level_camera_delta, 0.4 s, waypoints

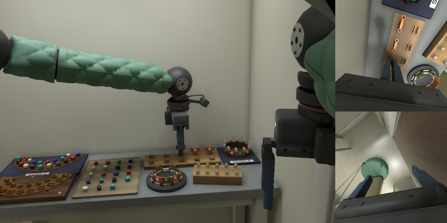R 180 238 332, 0 100 0, 97 0 -26, 110. L 20 387 874, 0 100 1, 6 1 -100, 6. Base. Camera 1256, -2 30 95, 100 6 0

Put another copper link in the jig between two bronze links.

R500500500500500500500 L498476468499445500500 B500500500
